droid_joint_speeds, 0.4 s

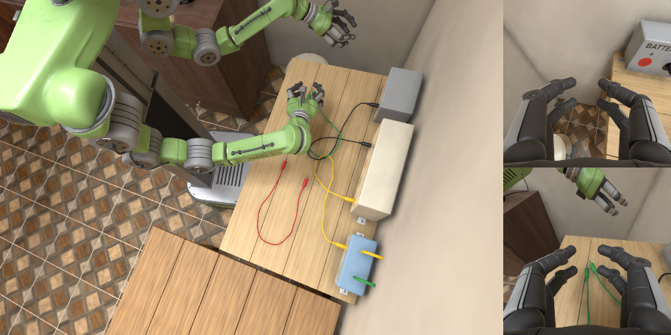R joints -10 -10 48 72 94 -107 57, 487 98 975, 4 89 -46, 100 -4 0, 32, tips 18 -24 147, 18 24 146, -18 24 146, -18 -24 146. L joints 23 -28 62 76 42 -70 84, 603 333 956, 82 -1 -57, -1 -100 1, 32, tips 18 23 146, 18 -24 146, -18 -24 147, -18 24 147. Torso joints 712. Base. Camera 558 -413 1847, -23 25 -94, 97 16 -20

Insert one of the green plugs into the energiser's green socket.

[-0.02, 0.02, -0.07, -0.03, -0.05, 0.08, -0.10, 0.75, 0.000, 0.000, 0.000, 0.000, 0.000, 0.000, 0.000, 0.000, 0.000, 0.000, 0.000, 0.000, 0.01, 0.01, -0.01, -0.01, 0.01, 0.00, -0.01, 0.75, 0.000, 0.000, 0.000, 0.000, 0.000, 0.000, 0.000, 0.000, 0.000, 0.000, 0.000, 0.000, 0.000, 0.000, -0.001, -0.001]
